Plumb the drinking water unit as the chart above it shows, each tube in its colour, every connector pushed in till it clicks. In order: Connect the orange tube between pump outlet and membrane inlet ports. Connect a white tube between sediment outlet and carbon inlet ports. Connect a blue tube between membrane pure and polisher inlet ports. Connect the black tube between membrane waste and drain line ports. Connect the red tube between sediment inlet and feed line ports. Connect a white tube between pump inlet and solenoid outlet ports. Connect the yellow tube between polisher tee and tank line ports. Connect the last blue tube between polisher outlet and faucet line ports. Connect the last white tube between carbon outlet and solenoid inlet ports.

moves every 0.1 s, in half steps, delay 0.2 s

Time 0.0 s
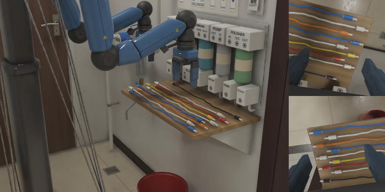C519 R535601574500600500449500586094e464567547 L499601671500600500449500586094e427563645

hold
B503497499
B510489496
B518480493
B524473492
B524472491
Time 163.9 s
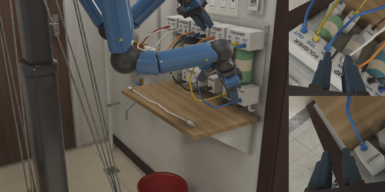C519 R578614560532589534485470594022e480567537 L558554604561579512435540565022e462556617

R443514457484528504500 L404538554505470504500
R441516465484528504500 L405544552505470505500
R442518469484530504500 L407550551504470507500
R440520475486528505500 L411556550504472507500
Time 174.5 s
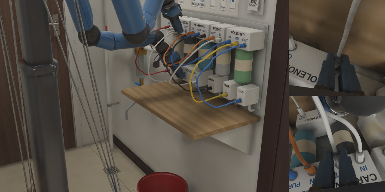C519 R541569667540587530453491588013e490553583 L544625670553584503455526585013e439565638

R531498517 L509498505
R538498519504500495500 L509500505
R542498522 L511500505501500496500
R542498522
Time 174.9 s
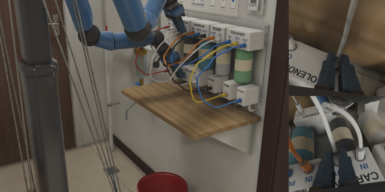C519 R544569669540587529453492588013e493551585 L544625670554584504455525585013e440565639

R531500517 L507500504500500500500
R514500508505500495500 L504498501
R498498499502500499500 L498498499
R495498496 L498498499
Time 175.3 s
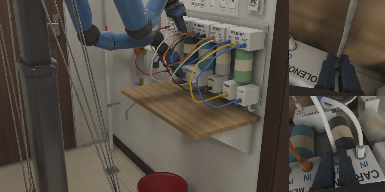C519 R545568670539587529453492588013e494549586 L544625670554584504455525585013e440565639

L498498499500500500500
hold
hold
R502500501 L513498506501500498500
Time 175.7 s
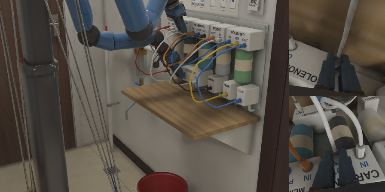C519 R545568670540587530453491588013e493551585 L544625670554584504455526585013e438565638

R506500502 L522500510500498494500
R507502504 L527502514491498489500
R507502504 L529502516485498486500
L527498516500498492500
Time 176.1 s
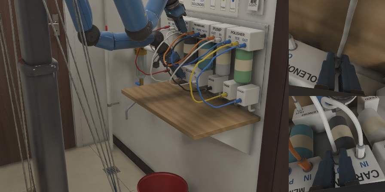C519 R545568670540587530453491588013e493550585 L544625670555583502455528585013e439565639

L527494516520496501500
L527490514531496507500
L527488514530498504500
L527490514508500492500
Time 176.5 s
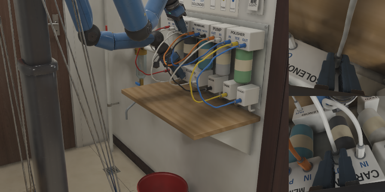C519 R545568670540587530453491588013e493550585 L545625670554584504454525585013e440565639

L527494514486500484500
L527496514476498481500
L527498514478498481500
L527496514499498489500
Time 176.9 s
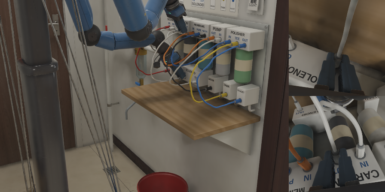C519 R545568670540587530453491588013e493550585 L545625670555584503454526585013e440565639

L527494514520498501500
R507502504502500499500 L529492514531498507500
L529492514530498504500
L529492514510500494500
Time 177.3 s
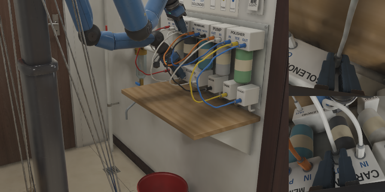C519 R545568670540587530453491588013e493550585 L545625670555583502455528585013e440565639

L529492514490500485500
R509502505 L531492517490498485500
R509504505 L533492517
L533492517503498490500
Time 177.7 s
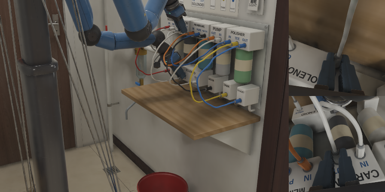C519 R545568670540586531453491588013e493550585 L545625670554584505454524586013e441565639

L531492515
R504502501499500502500 L514494508502500494500
R498500499 L498496499501500498500
L495498496
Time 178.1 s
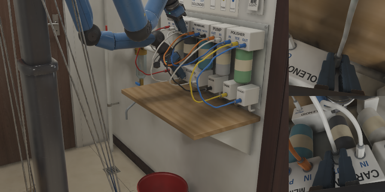C519 R545568670540586531453491588013e493550585 L545625670554584504454525585013e441565639

R499498498
hold
hold
R500500500500500500510 L497498497500500500510
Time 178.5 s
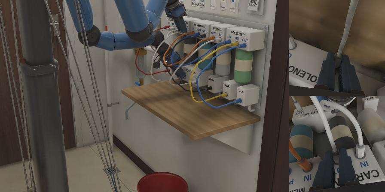C519 R545568670539587530453491588013e493551585 L545625670555584504454525585013e439565638

R500500500500500500509 L497498497500500500509
hold
hold
hold
R499500498
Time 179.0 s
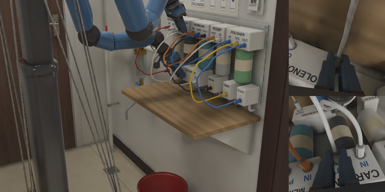C519 R545568670539587530453491588020e493550585 L545625670555583505454525585020e439565638

R494490492 L492492500
R487474486 L479478500
R477462469 L461468500504500499500
R464458444502500499500 L440466498509502498500
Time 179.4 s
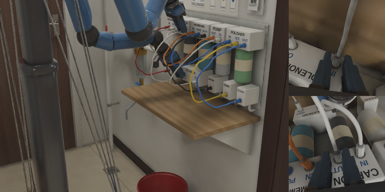C519 R544567669539587530453491588022e493551585 L543623670555583505454526585022e438565638

R455466423 L426472496511500497500
R454480411502498499500 L423484493513498497500
R457498407 L426494490513498499500
R462516406 L433500486513498499500
